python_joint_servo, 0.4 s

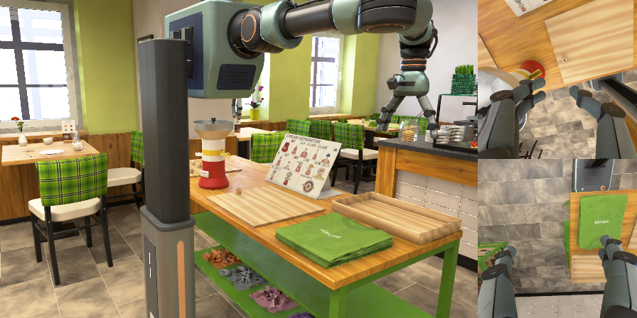R joints -3 93 119 91 -86 -61, 392 -430 440, 0 0 -100, 0 100 0, 126, tips 0 -75 146, 12 74 147, -12 74 147. L joints 13 62 106 62 -109 83, 440 482 399, 3 5 -100, -36 -93 -6, 36, tips 0 27 145, 12 -26 146, -12 -26 147. Torso joints 932. Base. Camera -482 -1002 562, 52 83 -21, 85 -53 0
right.servo_j([-0.055, 1.630, 2.081, 1.596, -1.495, -1.061])
right.gripper.move(0.126)
right.move_thumb(0.000, -0.075, 0.146)
right.move_index(0.012, 0.074, 0.147)
right.move_middle(-0.012, 0.074, 0.147)
left.servo_j([0.220, 1.077, 1.849, 1.085, -1.897, 1.442])
left.gripper.move(0.036)
left.move_thumb(0.000, 0.027, 0.145)
left.move_index(0.012, -0.026, 0.146)
left.move_middle(-0.012, -0.026, 0.147)
torso.move(0.932)
base.move(0.000, 0.000, 0.000)

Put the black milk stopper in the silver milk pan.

finish()
